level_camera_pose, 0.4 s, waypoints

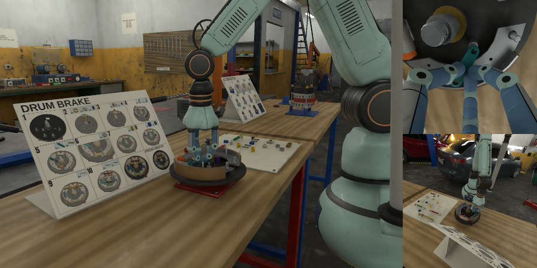R -3 259 738, 0 100 4, 35 4 -94, 3, tips 0 -16 146, 5 3 146, -5 4 146. Base. Camera 355, 0 25 97, 100 1 0
R499565434500600504535504406003t500500500i500500500m500500500 B500500500

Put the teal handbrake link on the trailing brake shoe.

R499568435500600504535504406012t500519490i478487482m521487483
